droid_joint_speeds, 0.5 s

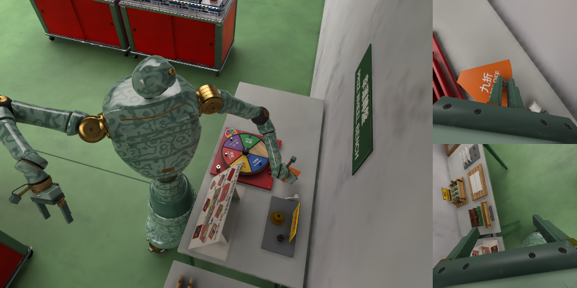R joints 49 122 -38 137 118 -63 -91, 321 -421 505, 54 2 -84, -57 -73 -37, 110. L joints 1 58 -28 76 46 -89 -33, 269 647 81, -12 64 -76, 98 19 0, 11. Torso joints 498. Base. Camera 881 -64 1501, -54 22 -81, 35 94 2

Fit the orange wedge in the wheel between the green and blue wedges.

[0.00, 0.00, 0.00, 0.00, 0.00, 0.00, 0.00, 0.00, 0.05, -0.24, 0.63, -0.14, 1.08, -1.49, 1.53, 1.00, 0.000, 0.000, 0.000, 0.000]
